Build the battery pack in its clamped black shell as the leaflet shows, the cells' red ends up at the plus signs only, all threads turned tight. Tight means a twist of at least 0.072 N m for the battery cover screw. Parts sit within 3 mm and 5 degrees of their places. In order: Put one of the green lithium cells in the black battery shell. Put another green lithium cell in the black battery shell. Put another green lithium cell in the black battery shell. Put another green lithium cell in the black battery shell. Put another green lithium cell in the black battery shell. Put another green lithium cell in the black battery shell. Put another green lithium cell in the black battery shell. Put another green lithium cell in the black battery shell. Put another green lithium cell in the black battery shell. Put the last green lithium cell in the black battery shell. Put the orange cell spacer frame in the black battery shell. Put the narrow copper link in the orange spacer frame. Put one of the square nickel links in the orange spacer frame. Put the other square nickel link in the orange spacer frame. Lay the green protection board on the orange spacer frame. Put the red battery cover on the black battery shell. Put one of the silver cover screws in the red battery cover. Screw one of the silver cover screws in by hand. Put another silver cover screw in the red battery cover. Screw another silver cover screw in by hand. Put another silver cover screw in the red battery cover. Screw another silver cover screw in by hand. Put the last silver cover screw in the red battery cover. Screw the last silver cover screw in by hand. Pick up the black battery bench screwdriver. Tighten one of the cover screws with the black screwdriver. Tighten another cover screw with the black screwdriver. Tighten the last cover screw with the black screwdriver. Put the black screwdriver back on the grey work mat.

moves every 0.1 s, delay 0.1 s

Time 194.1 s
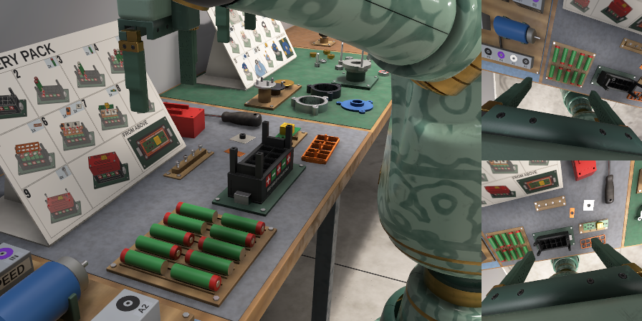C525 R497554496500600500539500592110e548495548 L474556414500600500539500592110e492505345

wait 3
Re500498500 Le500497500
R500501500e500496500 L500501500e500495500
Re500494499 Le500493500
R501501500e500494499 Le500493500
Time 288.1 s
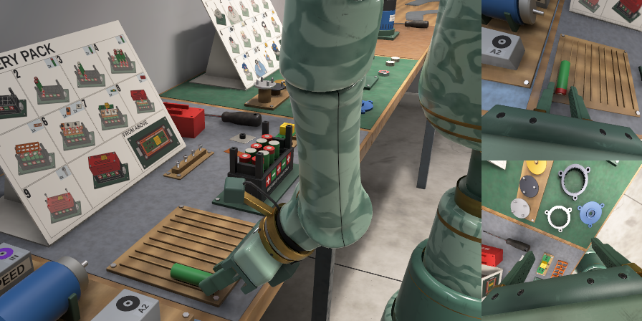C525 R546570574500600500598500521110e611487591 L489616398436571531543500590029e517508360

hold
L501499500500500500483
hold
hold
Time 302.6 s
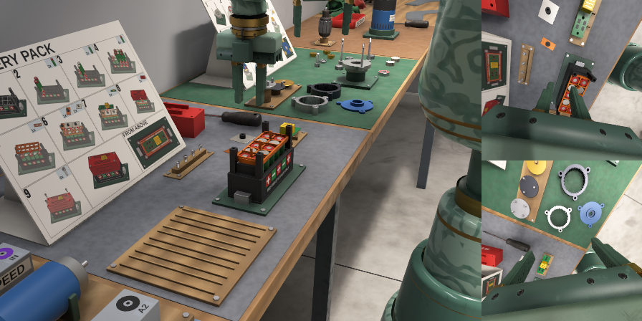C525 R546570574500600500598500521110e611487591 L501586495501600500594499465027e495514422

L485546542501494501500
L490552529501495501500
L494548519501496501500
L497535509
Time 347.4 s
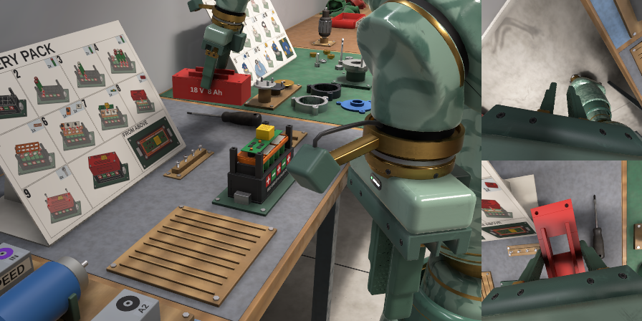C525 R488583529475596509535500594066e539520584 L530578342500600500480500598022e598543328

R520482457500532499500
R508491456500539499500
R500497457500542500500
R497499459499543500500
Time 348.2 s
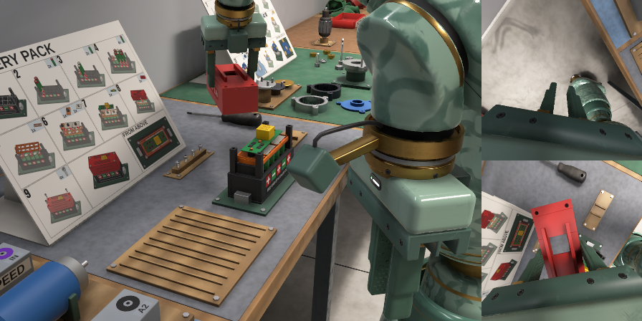C525 R493577497496596526599500517066e518514551 L530578342500600500480500598022e598543328

R497502470499535501500
R498505479500528501500
R500510490500518500500
R500511497500509500500
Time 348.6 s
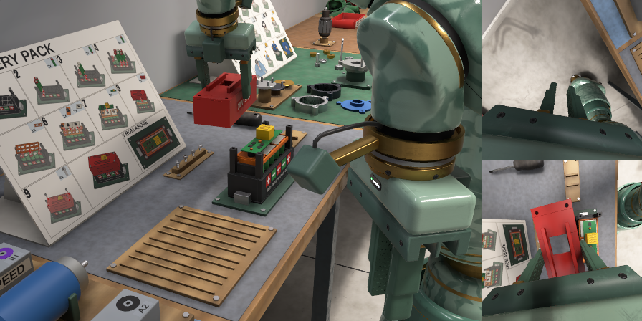C525 R492579483510596525593500463066e513520537 L530578341500600500480500598022e598543328

R501508500500504500500
hold
hold
R500499501
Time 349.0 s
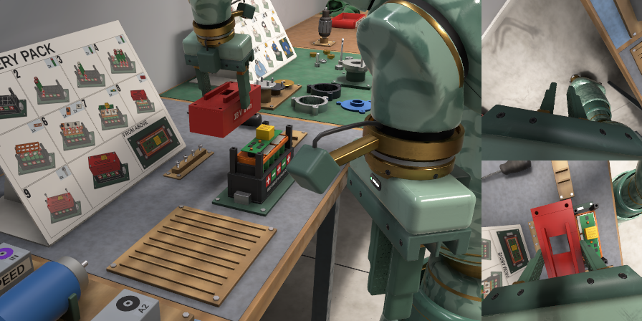C525 R492582483511596524591500458066e512521537 L530578341500600500480500598022e598543328

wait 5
R501499500
hold
hold
hold
R510499496
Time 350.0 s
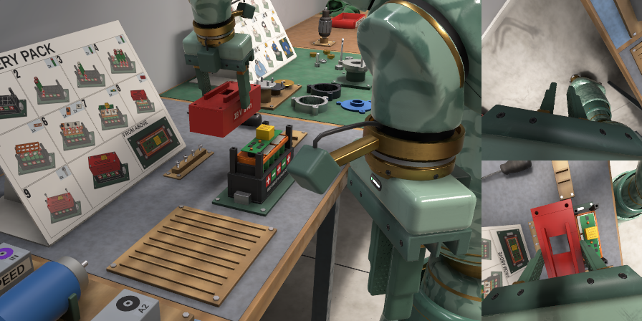C525 R492582483511596524591500458066e512521538 L530578342500600500480500598022e598543328

R519500492
R528501488
R531501486
R529502487499500500500
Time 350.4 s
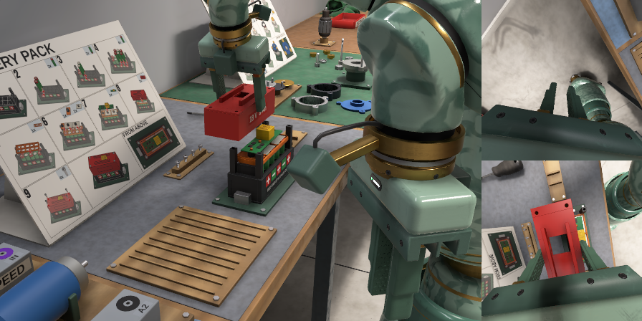C525 R502582479511596524591500458066e512522536 L530578342500600500480500598022e598543328

R523503490
R514507494
R506511498
R501510500
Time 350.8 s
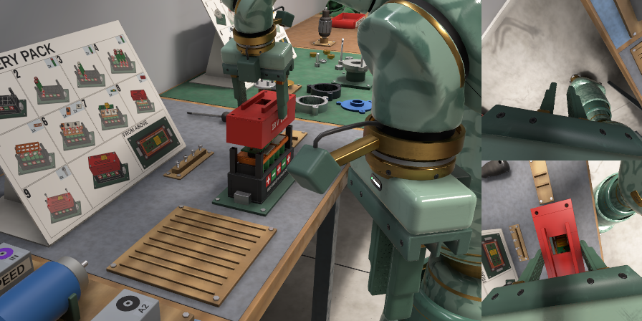C525 R509585476511597523591500458066e511524535 L530578341500600500480500598022e598543328

R500506500
R500506500
R500509500
R500512501
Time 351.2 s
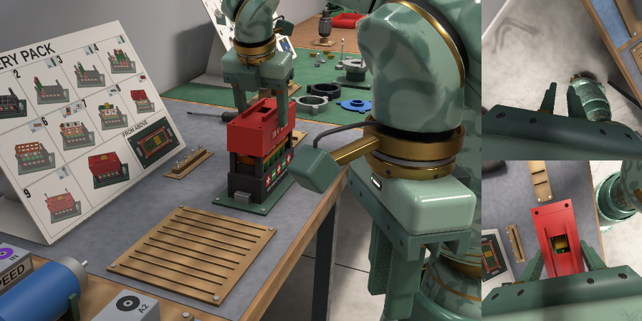C525 R509589476511597523591500458066e510527535 L530578342500600500480500598022e598543328

R500513501
R501514500
R501514500
R500513500
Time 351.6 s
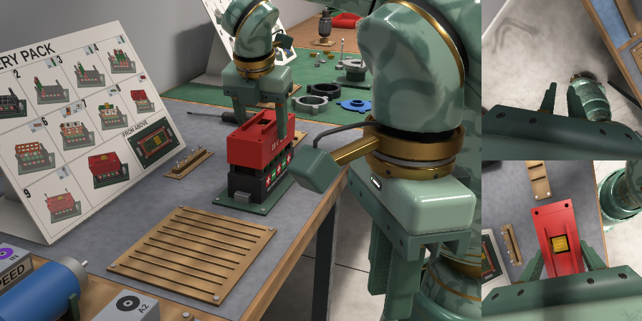C525 R509595476511597523591500458066e509530535 L530578341500600500480500598022e598543328

R500511500
R501506500
R501502500
hold
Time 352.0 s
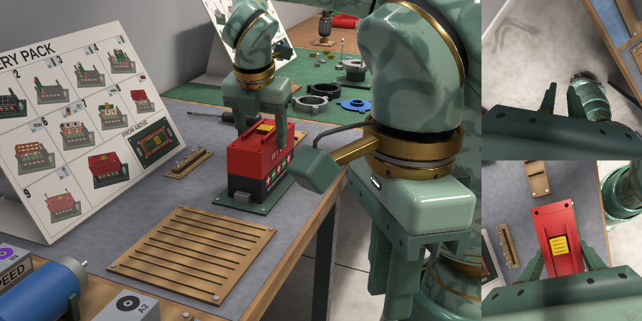C525 R509598476511597523591500458066e509532534 L530578341500600500480500598022e598543328

hold
R500500501500500500510
R500500501500500500506
hold
